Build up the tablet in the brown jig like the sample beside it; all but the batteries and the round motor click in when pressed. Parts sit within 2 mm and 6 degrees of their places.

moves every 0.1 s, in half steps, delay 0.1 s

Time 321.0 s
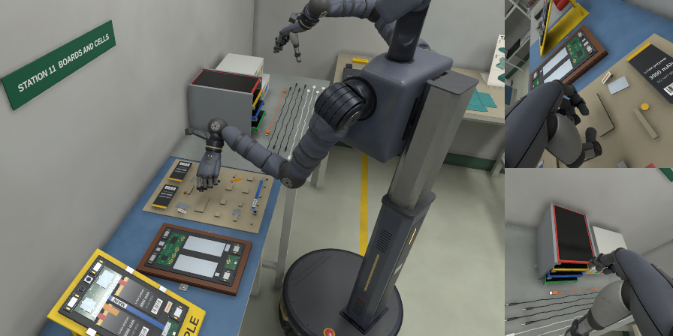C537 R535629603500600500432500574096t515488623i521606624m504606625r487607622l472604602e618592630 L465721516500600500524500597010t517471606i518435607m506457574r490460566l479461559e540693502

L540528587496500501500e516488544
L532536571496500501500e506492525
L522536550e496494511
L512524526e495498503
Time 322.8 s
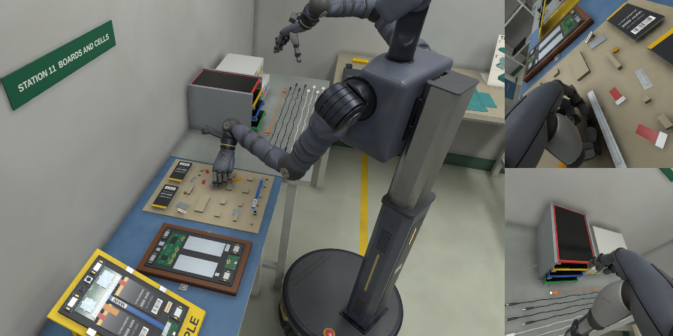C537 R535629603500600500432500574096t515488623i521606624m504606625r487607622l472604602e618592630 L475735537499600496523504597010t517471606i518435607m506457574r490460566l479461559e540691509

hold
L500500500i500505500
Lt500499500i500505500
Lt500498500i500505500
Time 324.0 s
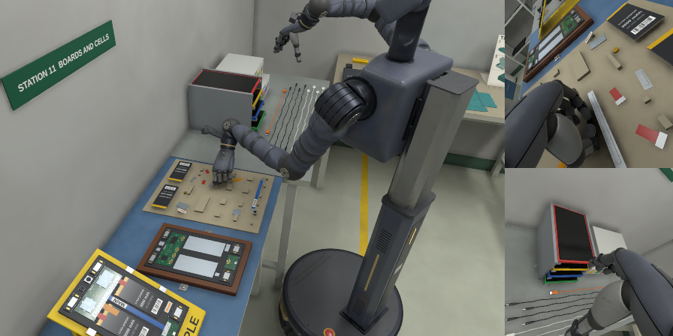C537 R535629603500600500432500574096t515488623i521606624m504606625r487607622l472604602e618592630 L475735537499600496523504597001t518466606i519443608m506456570r490460562l479461556e540691509

hold
L500500500m500500497r500500497l500500498
L500494500
L500486500m500500497r500499497l500500498
L500478500e507496511
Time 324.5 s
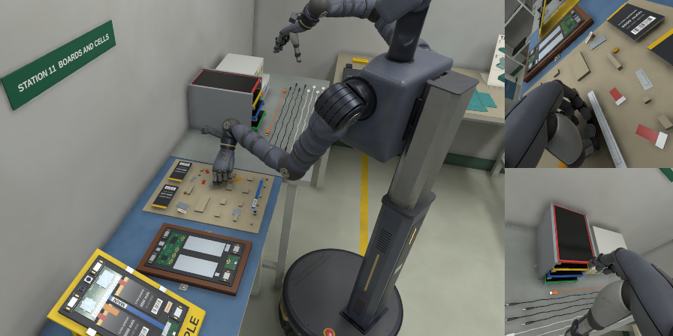C537 R535629603500600500432500574096t515488623i521606624m504606625r487607622l472604602e618592630 L475735537499600496523504597001t518466606i519443608m506456566r490460559l479460553e540691509

L497470497m500499498l500499499e515496519
L489460478e516498515
L479456452m500499498r499499499l500499499e508502500
L468472423e493510469
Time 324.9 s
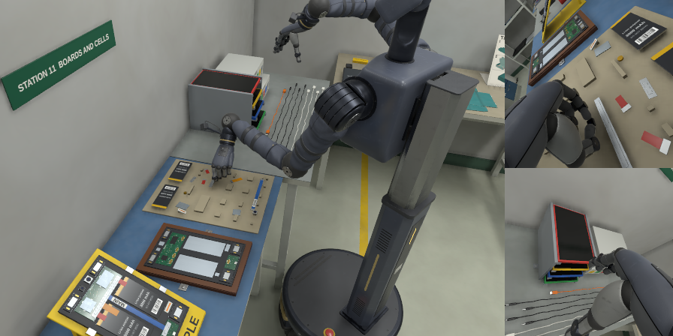C537 R535629603500600500432500574096t515488623i521606624m504606625r487607622l472604602e618592630 L474728536499600496523504597001t518466606i519443608m506456564r490459557l479459552e542690512

L458492405e477518442
L454500398r500498499l500499500e477516442
L454500398e482510449
L454500398
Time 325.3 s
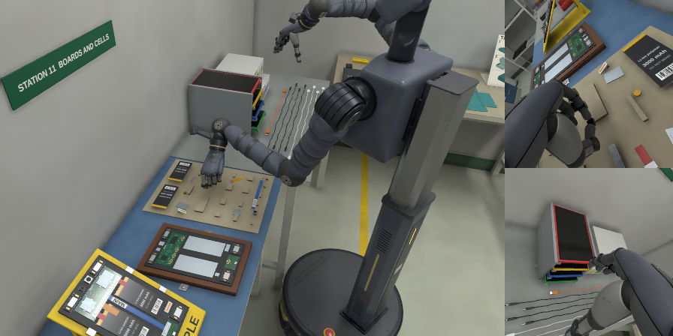C537 R534629603500600500432500573096t515488623i521606624m504606625r487607622l472604602e618592630 L465725517499600496523504597002t518466606i519444608m506455562r490458556l478458551e539693502

L456500397
L456500397
L454500398
L454500398500500500500
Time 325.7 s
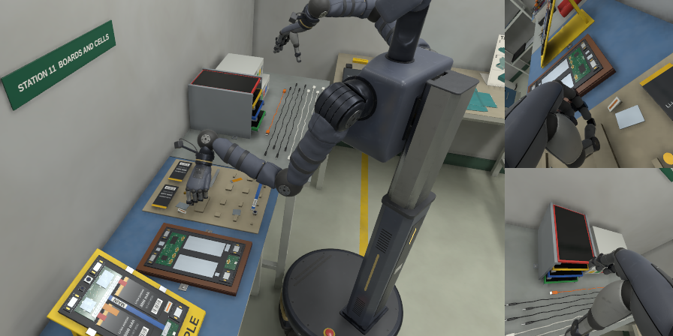C537 R535629603500600500432500574096t515488623i521606624m504606625r487607622l472604602e618592630 L455725494499600496523504597002t518466606i519444608m506455562r490457556l478458551e535694491

L454500398
L455500400e471492443
L457500399
L456500397
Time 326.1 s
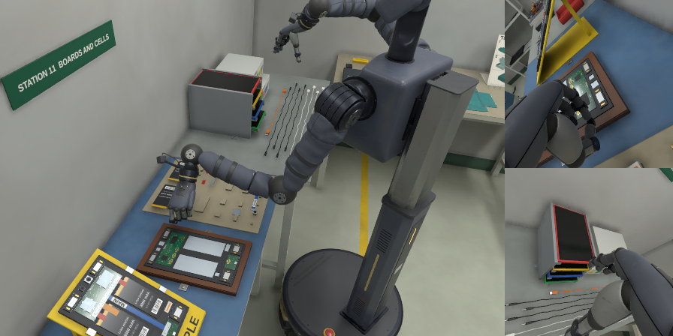C537 R535629603500600500432500573096t515488623i521606624m504606625r487607622l472604602e618592630 L445725472500600497523503597002t518466606i519444608m506455562r490457556l478458551e529693480

L457502401
L465514420
L475524444
L488518472
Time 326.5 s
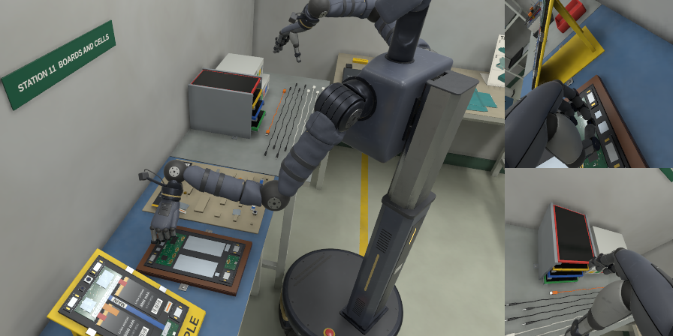C537 R534629603500600500432500574096t515488623i521606624m504606625r487607622l472604602e618592630 L436726452500600497523503597002t518466606i519444608m506455562r490457556l478458551e522690470

L496506491
hold
hold
hold
hold
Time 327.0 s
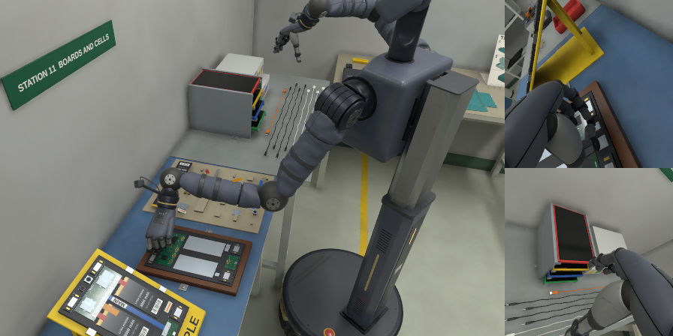C537 R535629603500600500432500574096t515488623i521606624m504606625r487607622l472604602e618592630 L434729448499600496523504597002t518466606i519444608m506455562r490457556l478458551e521689469

L500500502
hold
L500500502
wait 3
L502506500
L502512498
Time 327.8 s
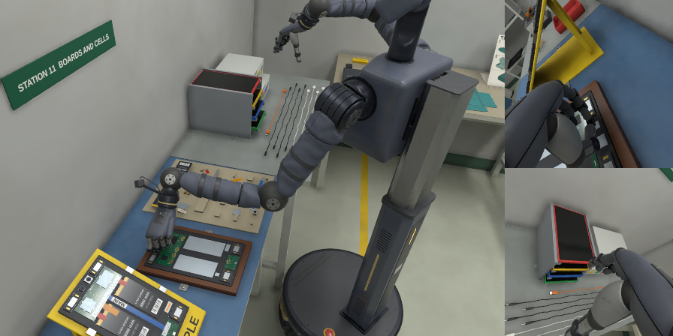C537 R534629603500600500432500574096t515488623i521606624m504606625r487607622l472604602e618592630 L434729448499600496523504597002t518466606i519444608m506455562r490457556l478458551e521689469

L502514498
L500510500
L500506500
hold
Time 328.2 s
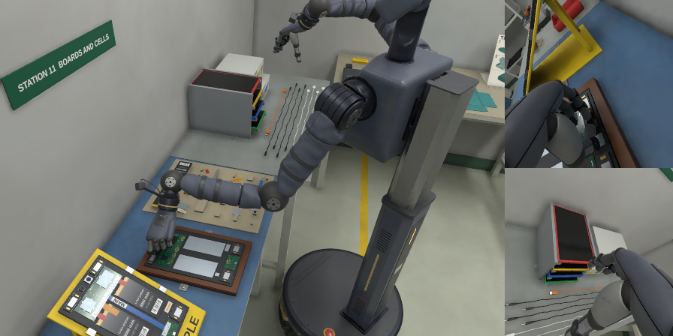C537 R535629603500600500432500574096t515488623i521606624m504606625r487607622l472604602e618592630 L435731448499600496523504597002t518466606i519444608m506455562r490457556l478458551e522689469

hold
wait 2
Lt500497498i500504498
Lt500499499i500501499
Lt500501500i500499500
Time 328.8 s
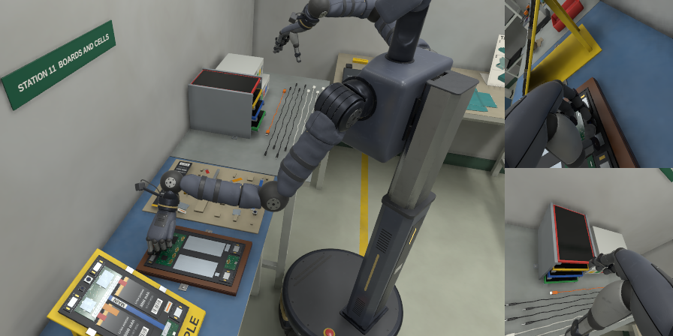C537 R535629603500600500432500574096t515488623i521606624m504606625r487607622l472604602e618592630 L435732448499600496523504597002t518466606i518443608m506455562r490457556l478458551e522689469

Lt500502500i500498500
Lt500504501i500496500
Lt500503500i499494500m500501504r500502504l501502502
Lm500502507l500501503
